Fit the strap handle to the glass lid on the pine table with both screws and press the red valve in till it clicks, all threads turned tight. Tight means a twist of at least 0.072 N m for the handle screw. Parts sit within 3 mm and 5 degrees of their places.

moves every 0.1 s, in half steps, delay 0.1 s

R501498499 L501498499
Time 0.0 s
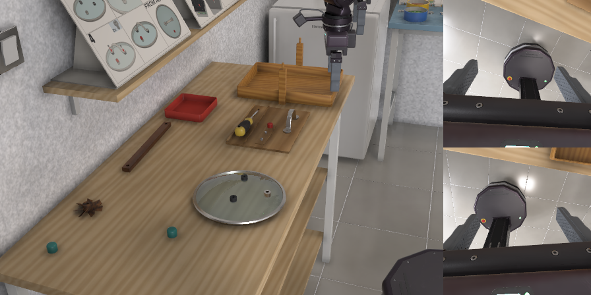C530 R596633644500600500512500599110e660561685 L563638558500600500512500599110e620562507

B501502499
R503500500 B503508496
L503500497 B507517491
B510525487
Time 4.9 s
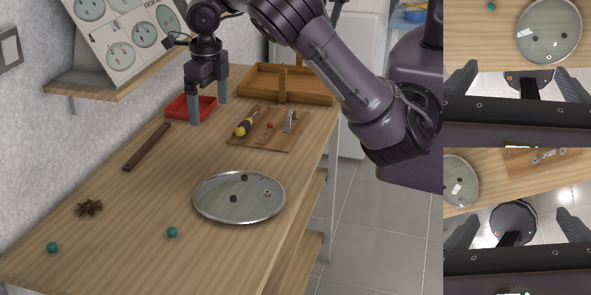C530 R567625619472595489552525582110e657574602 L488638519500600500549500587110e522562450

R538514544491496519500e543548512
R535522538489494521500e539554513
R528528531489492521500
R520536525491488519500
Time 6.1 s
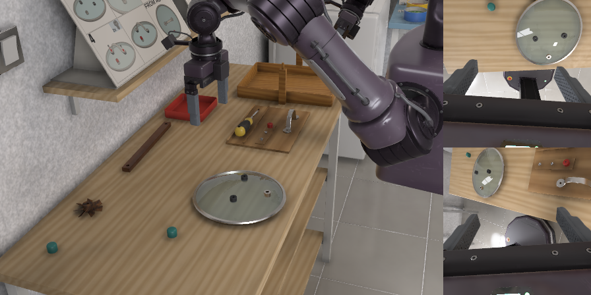C530 R569651628446569452500557582110e666611614 L488638519500600500549500587110e522562450

R450540457503462519500e445542531
R448538455505462517500e441538530
R448530455509462516500e438522527
R451524455513460515500e435502524
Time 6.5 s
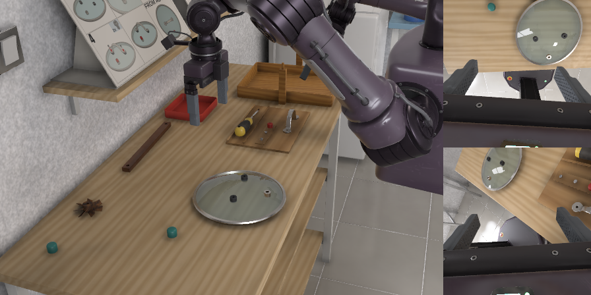C530 R556661618454564438464551578110e652621622 L488638519500600500549501587110e522562450

R455522457515460513500e433492521
R459518461516462512500e434486520
R468516467521462511500e437480514
R473514476522464510500e439472510
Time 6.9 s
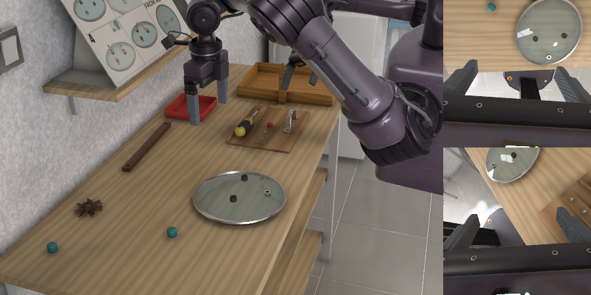C530 R546665610468568435437536569110e638618626 L488638519500600500549501587110e522562450

R477512486524464505500e437464506 Le498502507
R482510498525468504500e441456500
R488506511528472504500e449454495
R495504521530474503500e456454494
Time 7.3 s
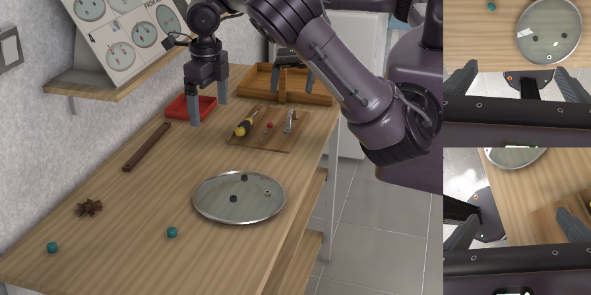C530 R542668610480578441421523557110e629611626 L488638519500600500549500587110e522562450

R500504533530476500500e459454491
R504500543531480499500e465454488
R506496551531484499500e471452486
R509492557531486496500e475456485
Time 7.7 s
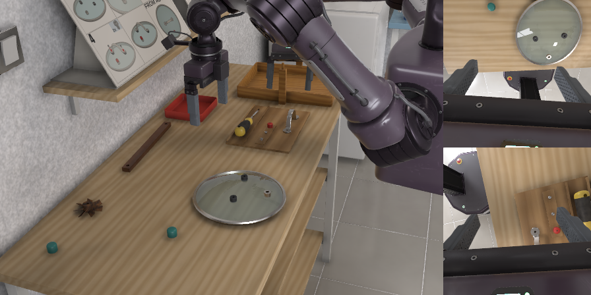C530 R542669618488590457412511547110e622601624 L488638519500600500549500587110e522562450

R512488557530488494500e477458483
R514484557529490496500e480460483
R516480559527492497500e485462484
R519478556526494496500e485466484
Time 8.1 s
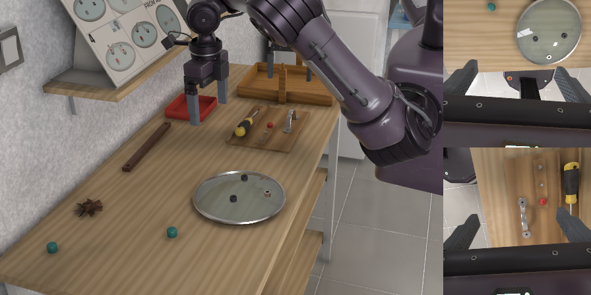C530 R545665634494598479408503540110e618590620 L488638519500600500549501587110e523562450

R518476549523494495500e487470485
R516476545520496495500e488476487
R515478538516498496500e488478487
R514480530513498496500
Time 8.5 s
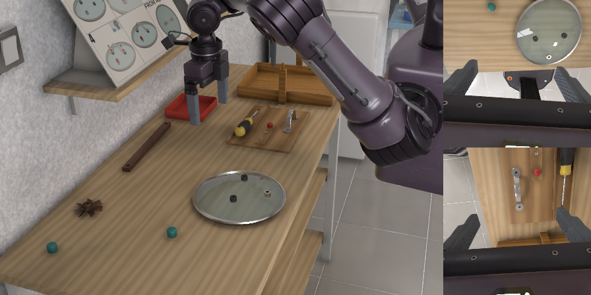C530 R548661644498600492407501538110e618585618 L488638519500600500549501587110e522562450

R513482523511498498500
R509486516509498498500
R507492507
hold
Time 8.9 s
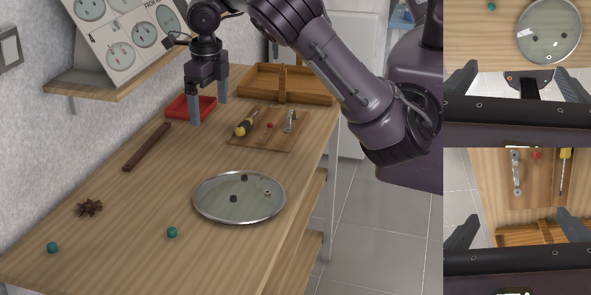C530 R550658649500600499407500536110e617582616 L488638519500600500549501587110e523562450

hold
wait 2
R502496496
R502496493
hold
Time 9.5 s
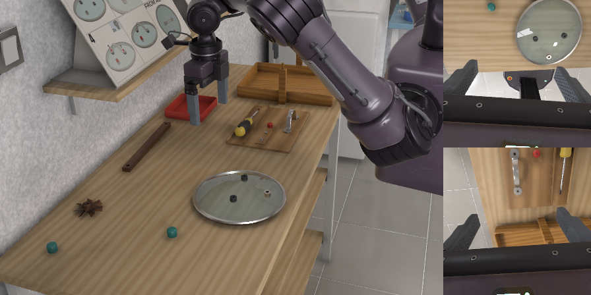C530 R550658649500600499407500536110e618582616 L488638519500600500549501587110e523562450

hold
R502502496501500499460 L499500493500500500460
R500524492501500499460 L491506473500502500460
R496550487501500501460 L480514448500504500460
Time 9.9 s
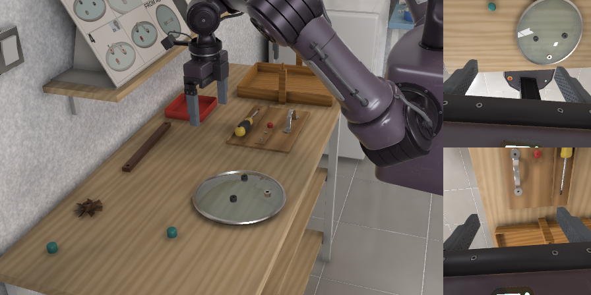C530 R550660648500600500407500536110e618583617 L487638517500600499549501587109e522562448

R494576481e494526514 L471522424501506499460
R493594477500500500500e489534515 L466526409501506499472
R494602476500500500460e488552522 L463528403500506500500
R494600478501500501460e489562524 L463526409499508501500
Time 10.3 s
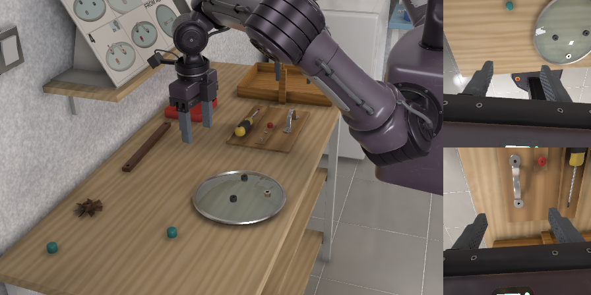C530 R549677645501600500407501536080e617588619 L481643501500600500553500585066e521565438

R495592486501500501463e488560519 L472520428500506500500
R498580491e487556515 L483514448500504500500
R502558496e487542509 L491506473
R503536497e490522504 L499500490
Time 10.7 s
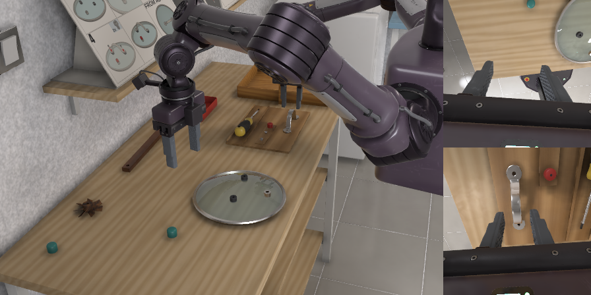C530 R548697642501600500407500536036e616601624 L475647487500600500556500583066e522568428

R501516499
hold
hold
R500496497500500500464
R501498499
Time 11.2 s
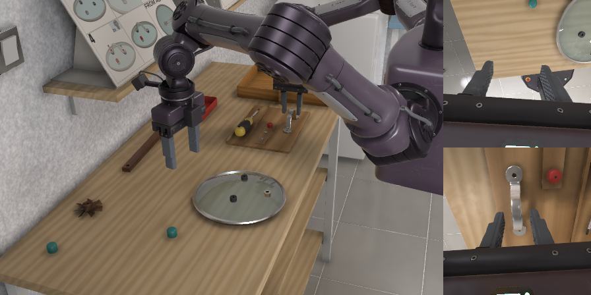C530 R548700642500600500407500536036e615604624 L475647487500600500556500583066e522568428

hold
hold
hold
hold
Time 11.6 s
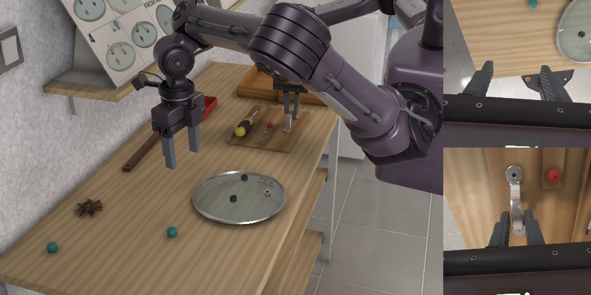C530 R548700642500600500407500536013e615604624 L475647487500600500556500583066e522568428

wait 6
L503498497
hold
R503498500 L502498496
hold
R501498499
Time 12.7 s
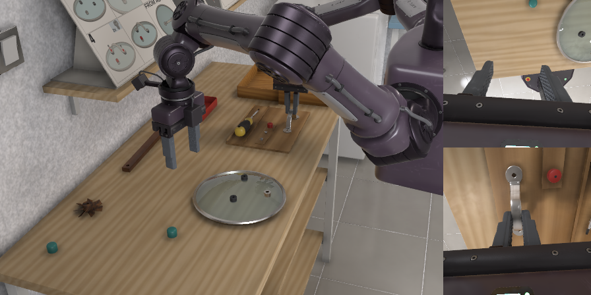C530 R548700642500600500407500536013e615604624 L475647486500600500556500583066e522568427

R500494497
R501474499
R500452494
R493438474
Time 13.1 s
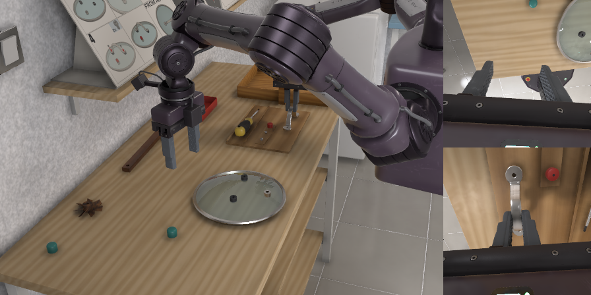C530 R548695642500600500407500536013e616602624 L475647486500600500556500583066e522568427

R484436453
R474456427
R465482408500498500500e466484490
R463498401e457486488 L501500499
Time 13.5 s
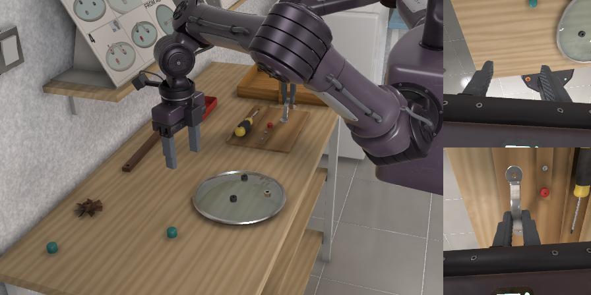C530 R543686630500600501407500536013e616599623 L475647486500600500556500583066e522568427

R462500399
R462500399
R463500401499498499500
R465500399
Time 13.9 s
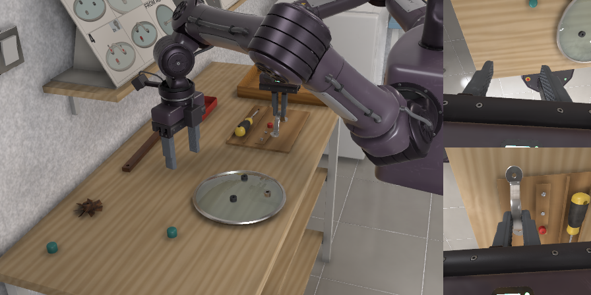C530 R534686608500600501406500535013e606597620 L475647486500600500556500583066e522568427

R464500398499498501500e438496473
R462500399e435482462
R463498401500498500500e433476453
R463498403e431486452
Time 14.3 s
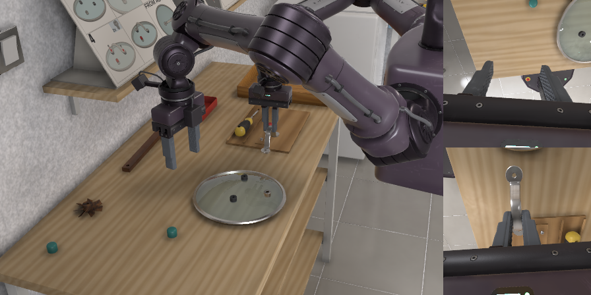C530 R526687586500600500406500534013e593594614 L475647486500600500556500583066e522568427

R463500401499498501500e434498452
R465502402
R463500403
R465498405500498500500
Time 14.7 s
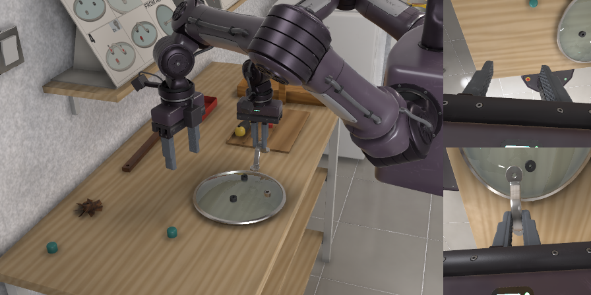C530 R517687564500600500405500533013e578593603 L475647486500600500556500583066e522568427

R467498408
R475500425
R483500448e471504459
R491498476e486498475
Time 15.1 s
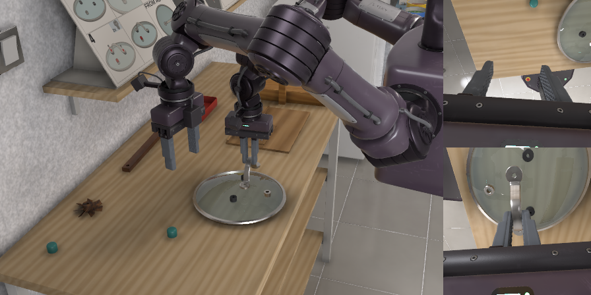C530 R510687545501600501405500532013e566595590 L475647486500600500556500583066e522568427

R500498494
hold
hold
hold
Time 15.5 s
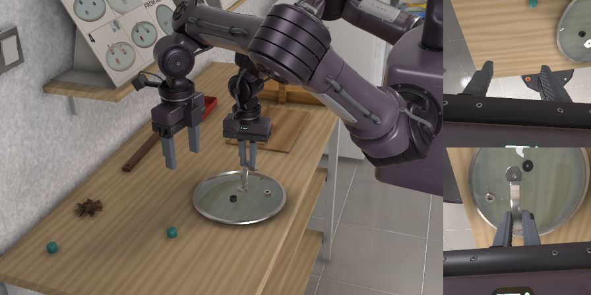C530 R509687543500600500405500532013e565594587 L475647486500600500556500583066e522568427

hold
R503498503
hold
hold
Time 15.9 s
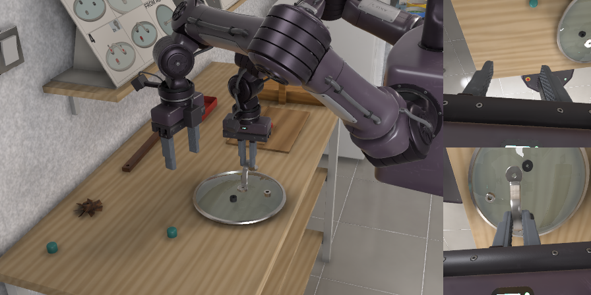C530 R509687543500600500405500532013e565594587 L475647486500600500556500583066e522568427

hold
hold
R487506501500498500500
R472512499
R473516497
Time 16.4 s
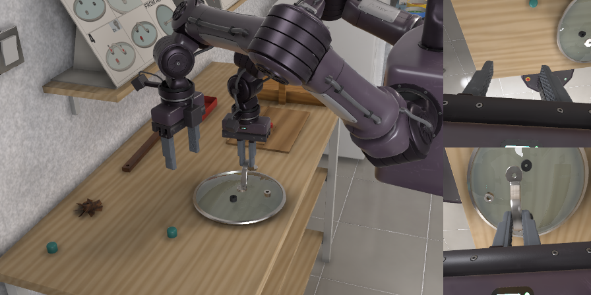C530 R508688544500600500405500531013e564595586 L475647486500600500556500583066e522568427

R483518499
R494516500
R501510501
R504508502
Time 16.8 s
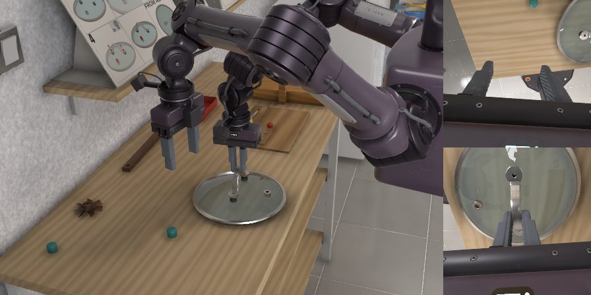C530 R503692543501600500405501531013e561598583 L475647486500600500556500583066e522568427

R503508500
hold
hold
R504502502500500500515
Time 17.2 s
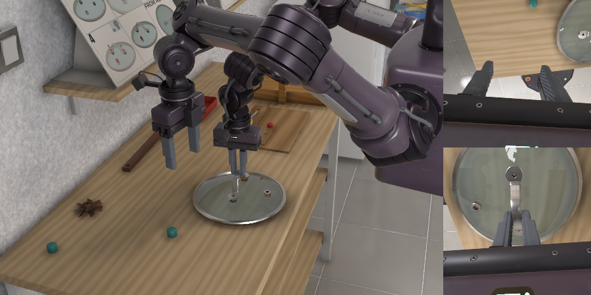C530 R503693543500600500405500531013e561598583 L475647486500600500556500583066e522568427

hold
hold
hold
hold
hold
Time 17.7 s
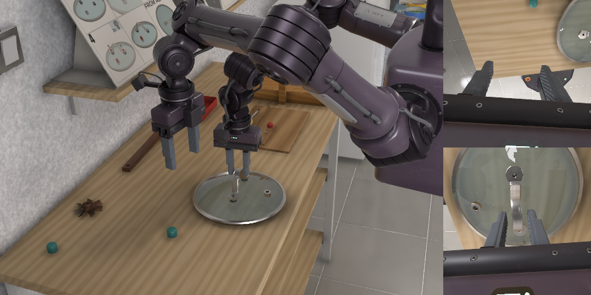C530 R503694543500600500405500531028e561599583 L475647486500600500556500583066e522568427

R503494500
R503474500
R504454504500500500494
R511452530
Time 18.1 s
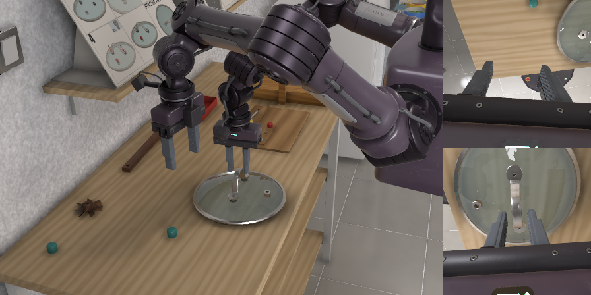C530 R503689544500600500405500531028e562596584 L475647486500600500556500583066e522568427

R520464560
R526488585e537488553
R531510599e541496557
R532520603e543504556
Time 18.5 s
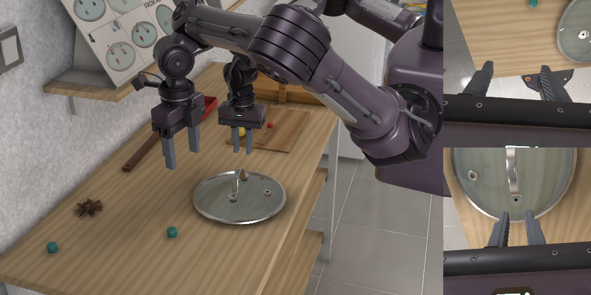C530 R508685561500600500405500531022e571593595 L475647486500600500556500583066e522568427

R531520602e543510553
R531520602e543508547
R532520603e542510543
R532520603e542506537
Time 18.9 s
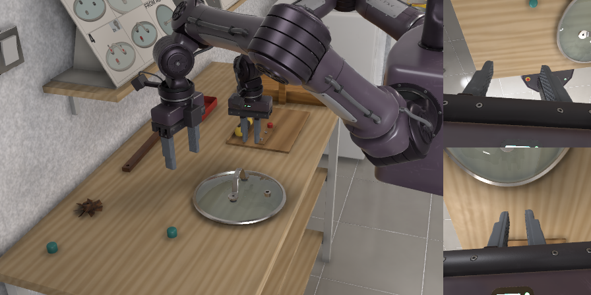C530 R514690581500600500405500531022e578594604 L475647486500600500556500583066e522568427

R532520603
R531520602
R531520602
R529518600e531530528
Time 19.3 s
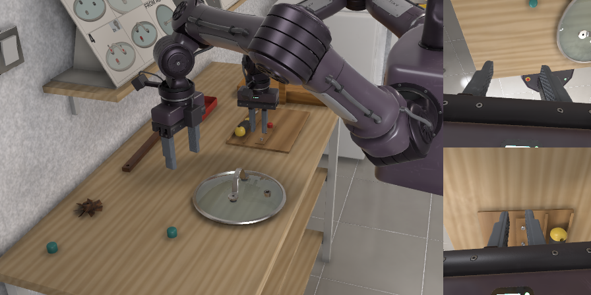C530 R520694604501600500405501531022e588596612 L475647486500600500556500583066e522568427

R528518596501500501500e527528524
R526516579
R519510556
R510504529
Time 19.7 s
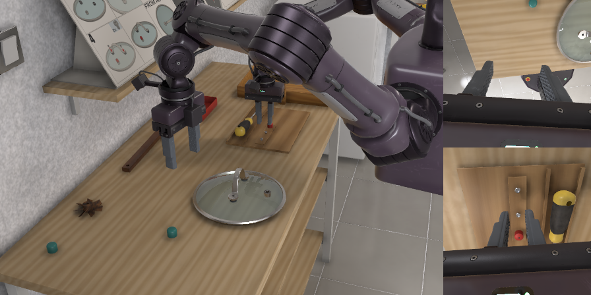C530 R525698623500600500405500531022e595600617 L475647486500600500556500583066e522568427

R504500507500500500500
hold
hold
hold
hold
